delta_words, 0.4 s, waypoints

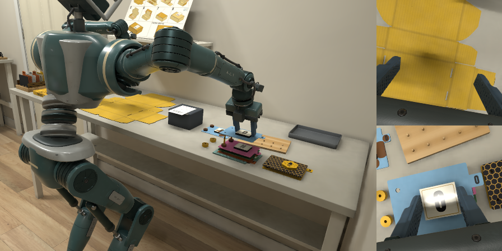R 219 355 917, 23 91 34, 82 0 -57, 51. L -261 245 1406, 22 92 31, 81 0 -58, 110. Base. Camera 1251, 2 35 94, 100 -5 0

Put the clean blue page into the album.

R right 1 down 5 away 2 tipaway 0 close 8 L right 0 B500500500
